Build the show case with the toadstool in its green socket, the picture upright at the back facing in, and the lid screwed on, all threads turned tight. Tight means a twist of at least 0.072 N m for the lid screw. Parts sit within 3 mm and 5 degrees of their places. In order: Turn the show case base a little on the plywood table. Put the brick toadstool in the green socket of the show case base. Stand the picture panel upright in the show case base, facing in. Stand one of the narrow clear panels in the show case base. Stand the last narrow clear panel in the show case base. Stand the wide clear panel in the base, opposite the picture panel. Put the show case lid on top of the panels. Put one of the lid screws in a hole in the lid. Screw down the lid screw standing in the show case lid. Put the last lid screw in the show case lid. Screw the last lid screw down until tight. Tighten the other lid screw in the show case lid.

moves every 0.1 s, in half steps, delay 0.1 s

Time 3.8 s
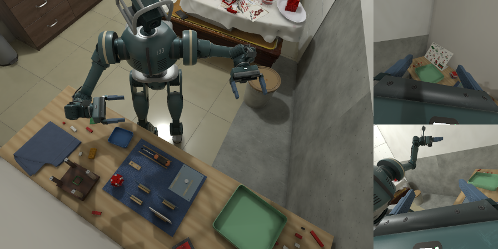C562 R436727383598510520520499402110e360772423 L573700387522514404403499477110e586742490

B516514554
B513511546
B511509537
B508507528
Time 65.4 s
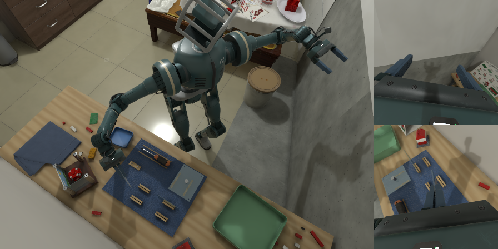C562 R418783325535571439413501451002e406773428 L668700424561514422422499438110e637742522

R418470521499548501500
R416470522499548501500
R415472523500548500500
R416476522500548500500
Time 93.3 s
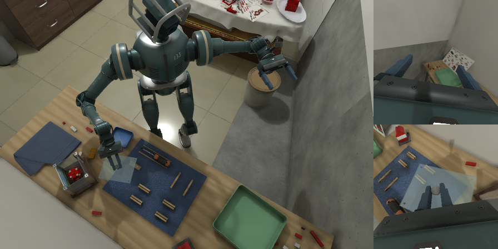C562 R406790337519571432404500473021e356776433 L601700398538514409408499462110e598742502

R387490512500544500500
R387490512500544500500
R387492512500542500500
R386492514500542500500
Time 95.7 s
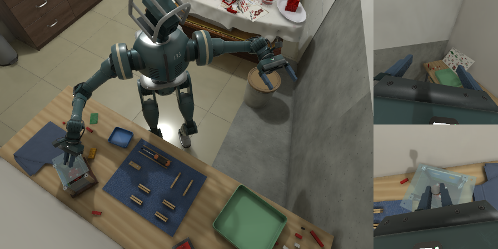C562 R349790338470571437410501543021e352774443 L601700398538514409408499462110e598742502

R494522486
R497518495
R499512499
R500510500
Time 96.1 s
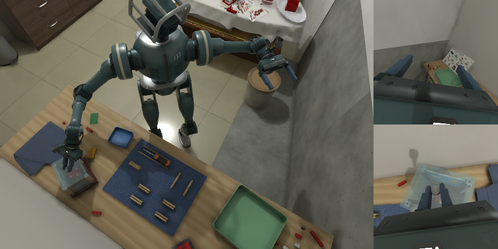C562 R348794336470571436410500543021e353775442 L601700398538514409408499462110e598742502

R501508501
R500510500501500501500
R500508500
R500504500
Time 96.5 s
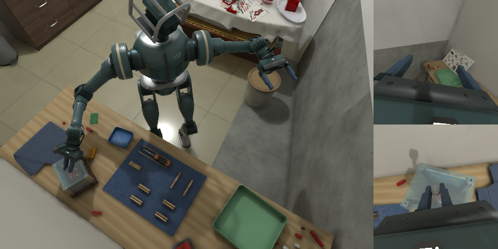C562 R348796336470571437410500543021e353775442 L601700398538514409408499462110e598742502

hold
R500504500
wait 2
R500504500500500500513
hold
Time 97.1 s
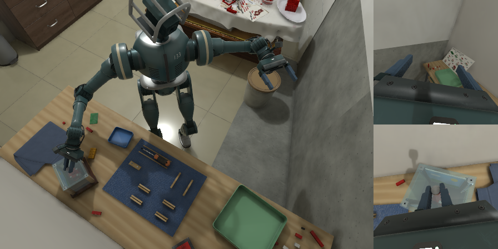C562 R348796336470571437410500543026e353775442 L602700398538514409408499462110e598742502

hold
R500500500
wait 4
R497500500
hold
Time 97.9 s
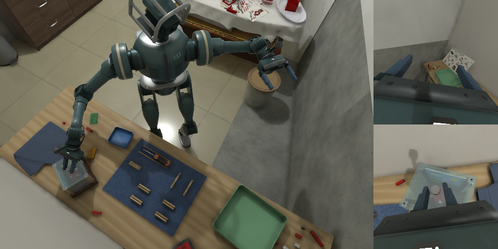C562 R348796336470571437410500543034e353775442 L602700398538514409408499462110e598742502

hold
R500500500
hold
R500496500
R501480501
R504462501500498500500
R520456504504490498500
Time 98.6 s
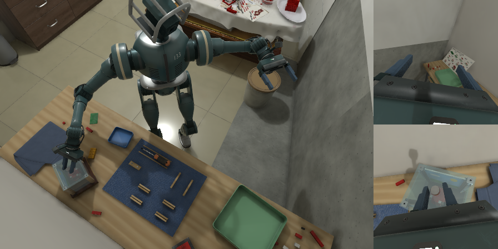C562 R348794336470571437410500543034e352774442 L601700398538514409408499462110e598742502

R535458509510482498500
R546470511514478496500
R550486513517474496500
R560498516520470496500
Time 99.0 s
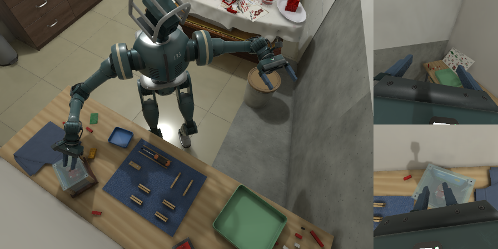C562 R355786338479576439405499531034e349769440 L602700398538514409408499462110e598742502

R569502519521466497500
R578506521522462496500
R582514525524458497500e500488476
R582524525527458500500e504492471
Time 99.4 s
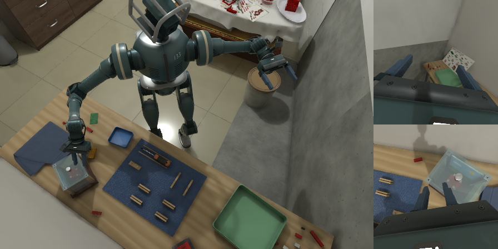C562 R370787342496586448400498505034e348765436 L602700398538514409408499462110e598742502

R581532526527458503500e509494465
R579536525526458504500e515502465
R578540527526458504500e523510462
R578542527524458506500e530516460
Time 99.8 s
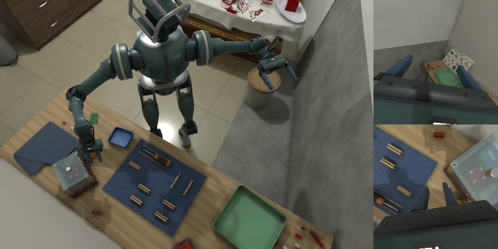C562 R388793347508594466404498473034e351765428 L601700398538514409408499462110e598742502

R578544527523458510500e537520458
R577544525522458511500e541524456
R572544524521460513500
R566542522519462512500
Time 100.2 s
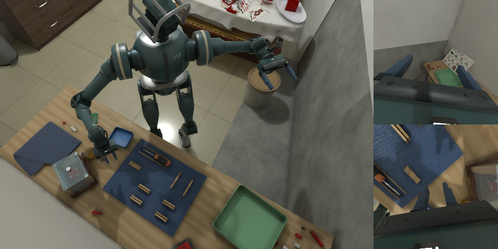C562 R404803353508599485417499444034e360770419 L601700398538514409408499462110e598742502

R561540519516466512500e538510464
R549546517513472509500e529502470
R539552513512478508500
R525552508507486504500
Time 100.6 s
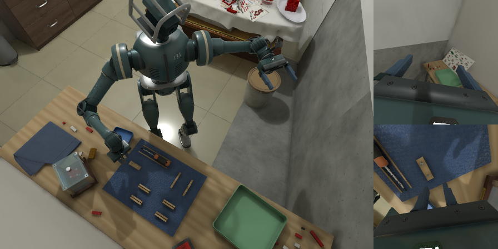C562 R416812357502600498432500426034e367772412 L602700398538514409408499462110e598742502

R510544504
R501526501
R499510501500500500500
R500500500
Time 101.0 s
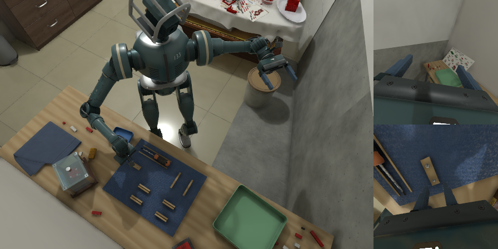C562 R419820358500600501436501423034e368774413 L601700398538514409408499462110e598742502

hold
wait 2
R507506495500498500484
R515514492
R517520493500498500500
